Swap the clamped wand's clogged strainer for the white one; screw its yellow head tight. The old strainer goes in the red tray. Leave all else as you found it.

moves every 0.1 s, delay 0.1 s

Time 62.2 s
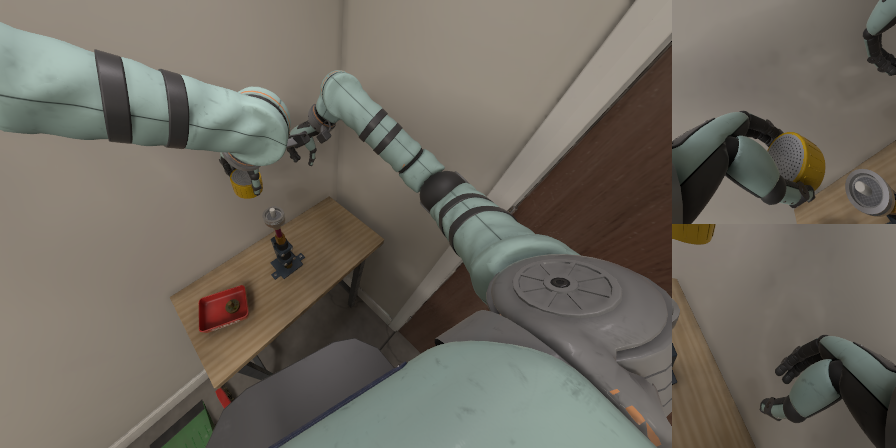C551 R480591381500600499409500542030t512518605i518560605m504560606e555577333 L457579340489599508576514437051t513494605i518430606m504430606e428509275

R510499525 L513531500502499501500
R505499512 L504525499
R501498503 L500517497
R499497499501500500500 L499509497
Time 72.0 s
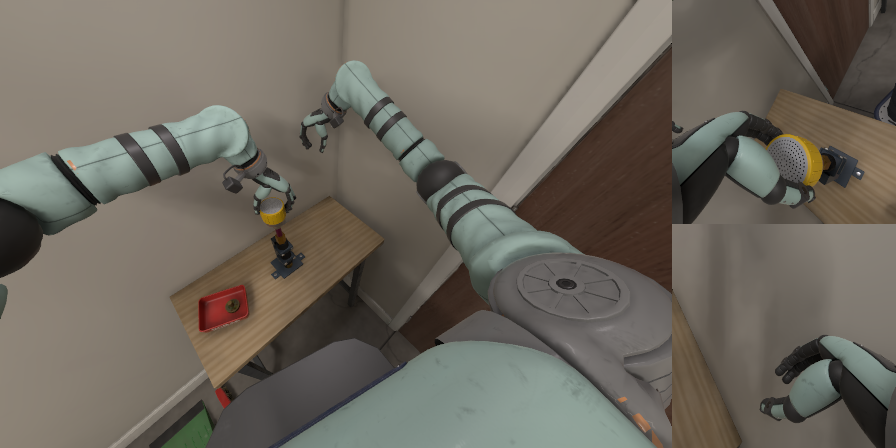C551 R486591394500600500409500543030t512518605i518560605m504560606e553572334 L464600341471595491410470470056t513494605i517426605m503426605e413545280

L500499496499558501500
L500498495500558502500e531504509
L499498496500557502500e531500507
L498498496500557502500t499477497e530500507
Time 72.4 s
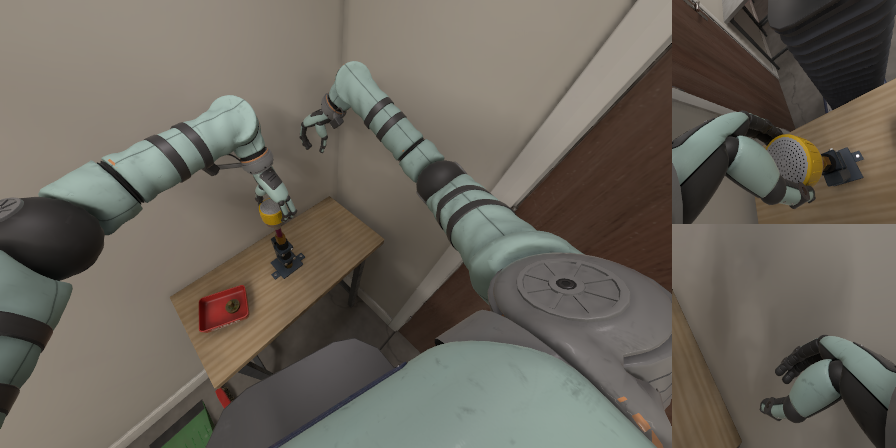C551 R486591394500600500409500543030t512518605i518560605m504560606e553573334 L464601341475595517419470551055t513494605i517426605m503427605e423551283

L498498496501557502500
L498498497501557502500
L498498498501557502500
L498498498502557502500
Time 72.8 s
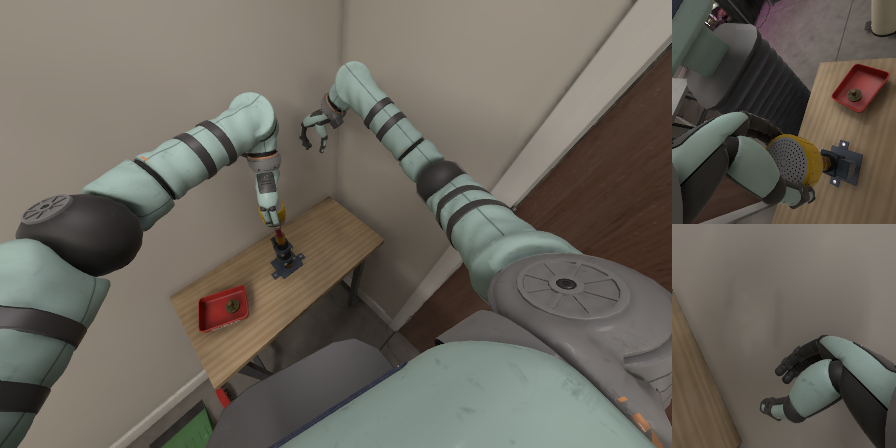C551 R486591394500600500409500543030t512518605i518560605m504560606e553573334 L464601341498595530488470595055t513494605i517426605m503427605e433552285

L498498499502558502500t499478497i500517499m501508499e500500499
L498498500502557501500e494495499
L498498500502557501500e488497498
L499498500501557501500
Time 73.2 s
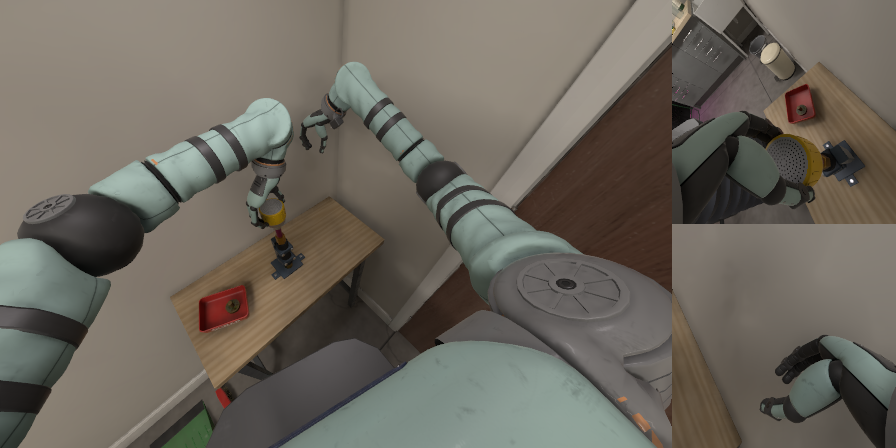C551 R486591394500600500409500543030t512518605i518560605m504560606e553573335 L463601341522595522565469569055t513494604i518426605m503426605e433552286

L499498500501553500500
L499498500501533499500
Lt498479498
hold
